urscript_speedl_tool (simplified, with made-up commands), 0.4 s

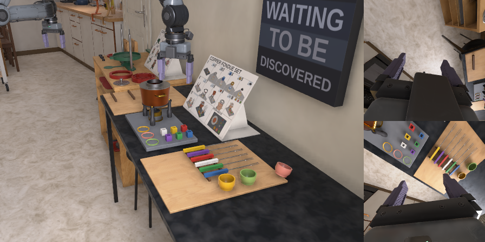R -21 327 1091, 0 100 1, 93 0 -37, 92. L -725 373 1873, 0 100 0, 98 0 -22, 94. Base. Camera 633, 0 41 91, 100 -1 0

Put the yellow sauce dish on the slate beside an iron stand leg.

right: speedl(in_tool([0.000, 0.000, 0.000, 0.00, 0.00, 0.00]), a=5)
right: rq_move(6)
left: speedl(in_tool([0.000, 0.000, 0.000, 0.00, 0.00, 0.00]), a=5)
left: rq_move(0)
set_base([0.068, -0.093, -0.084])
